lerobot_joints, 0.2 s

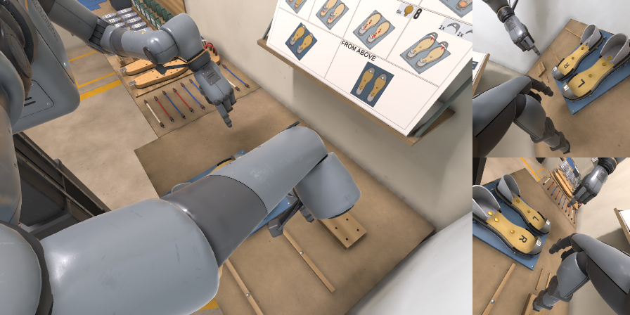R joints -10 94 -18 114 116 -40 -88, 423 -399 1022, 25 -13 -96, 12 99 -10, 61, tips 16 -6 123, 28 99 125, 6 44 74, -13 40 66. L joints 25 25 -59 119 28 -73 -12, 415 -68 1038, 21 13 -97, -14 98 10, 61, tips 17 6 124, 28 -99 125, 6 -44 75, -13 -41 66. Torso joints 860. Base. Camera 199 -577 1529, 27 54 -79, 86 -51 -6
{"right_j1.pos": -9.6, "right_j2.pos": 94.0, "right_j3.pos": -18.3, "right_j4.pos": 113.6, "right_j5.pos": 115.8, "right_j6.pos": -40.2, "right_j7.pos": -87.8, "right_grip.pos": 64, "right_thumb_x.pos": 16.3, "right_thumb_y.pos": -6.2, "right_thumb_z.pos": 123.5, "right_index_x.pos": 28.3, "right_index_y.pos": 98.8, "right_index_z.pos": 124.5, "right_middle_x.pos": 5.6, "right_middle_y.pos": 43.7, "right_middle_z.pos": 74.4, "right_ring_x.pos": -13.1, "right_ring_y.pos": 39.9, "right_ring_z.pos": 66.4, "left_j1.pos": 24.9, "left_j2.pos": 25.4, "left_j3.pos": -58.9, "left_j4.pos": 119.3, "left_j5.pos": 28.5, "left_j6.pos": -72.8, "left_j7.pos": -11.5, "left_grip.pos": 64, "left_thumb_x.pos": 17.0, "left_thumb_y.pos": 6.3, "left_thumb_z.pos": 123.8, "left_index_x.pos": 28.3, "left_index_y.pos": -98.8, "left_index_z.pos": 124.8, "left_middle_x.pos": 5.6, "left_middle_y.pos": -43.5, "left_middle_z.pos": 75.0, "left_ring_x.pos": -13.1, "left_ring_y.pos": -40.5, "left_ring_z.pos": 66.4, "t1.pos": 859.8, "forward.pos": 0.0, "left.pos": 0.0, "turn_left.pos": 0.0}

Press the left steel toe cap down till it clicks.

{"right_j1.pos": -9.8, "right_j2.pos": 94.3, "right_j3.pos": -18.0, "right_j4.pos": 113.5, "right_j5.pos": 116.2, "right_j6.pos": -40.4, "right_j7.pos": -88.0, "right_grip.pos": 63, "right_thumb_x.pos": 16.5, "right_thumb_y.pos": -6.1, "right_thumb_z.pos": 123.5, "right_index_x.pos": 27.9, "right_index_y.pos": 98.8, "right_index_z.pos": 124.6, "right_middle_x.pos": 5.6, "right_middle_y.pos": 43.7, "right_middle_z.pos": 74.5, "right_ring_x.pos": -13.3, "right_ring_y.pos": 40.0, "right_ring_z.pos": 66.1, "left_j1.pos": 24.9, "left_j2.pos": 25.3, "left_j3.pos": -58.9, "left_j4.pos": 119.3, "left_j5.pos": 28.5, "left_j6.pos": -72.8, "left_j7.pos": -11.5, "left_grip.pos": 63, "left_thumb_x.pos": 17.2, "left_thumb_y.pos": 6.2, "left_thumb_z.pos": 123.8, "left_index_x.pos": 28.7, "left_index_y.pos": -99.6, "left_index_z.pos": 125.3, "left_middle_x.pos": 5.6, "left_middle_y.pos": -43.6, "left_middle_z.pos": 74.3, "left_ring_x.pos": -13.3, "left_ring_y.pos": -40.5, "left_ring_z.pos": 66.5, "t1.pos": 859.8, "forward.pos": 0.0, "left.pos": 0.0, "turn_left.pos": 0.0}
